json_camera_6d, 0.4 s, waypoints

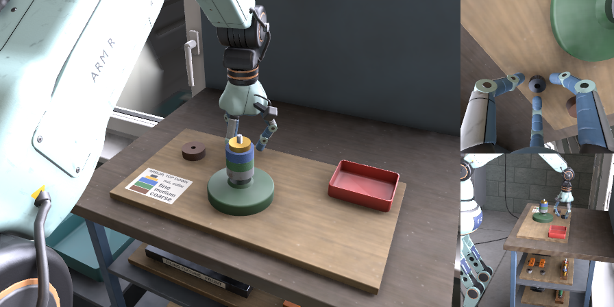R 29 -17 850, 3 83 56, -100 4 0, 48, tips 0 -32 147, 27 16 147, -28 16 146. Base. Camera 494, -3 -83 -55
{"arm": {"position": [0.029, -0.017, 0.850], "rotation": [0.027, 0.555, -0.831, -0.999, 0.043, -0.003], "gripper": 0.048, "thumb": [0.000, -0.032, 0.147], "index": [0.027, 0.016, 0.147], "middle": [-0.028, 0.016, 0.146]}, "base": [0.000, 0.000, 0.000]}

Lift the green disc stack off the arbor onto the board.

{"arm": {"position": [0.024, -0.070, 0.784], "rotation": [0.030, 0.555, -0.831, -0.999, 0.044, -0.006], "gripper": 0.064, "thumb": [0.000, -0.040, 0.147], "index": [0.035, 0.020, 0.146], "middle": [-0.035, 0.020, 0.146]}, "base": [0.000, 0.000, 0.000]}
